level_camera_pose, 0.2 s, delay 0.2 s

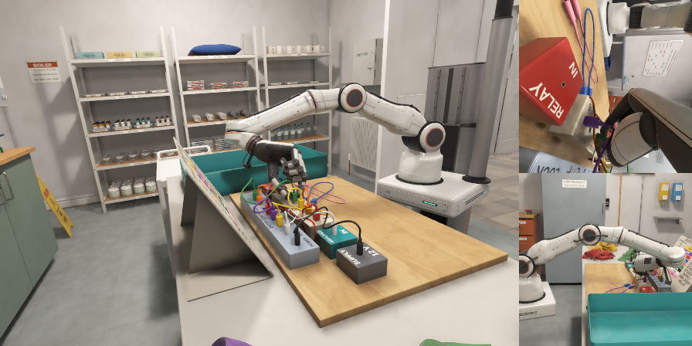R 80 303 785, 12 60 -79, 99 -8 10, 0, tips 22 51 175, 23 82 177, 9 62 100, -14 57 90, -30 56 81. Base. Camera 388, -2 29 96, 100 6 0
R520576446512560421599492510000t500500500i500500500m500500500r500500500l500500500 B500500500

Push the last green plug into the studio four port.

R520575446513563423599499516003t499498501i499502501m500500496r499502497l501501497
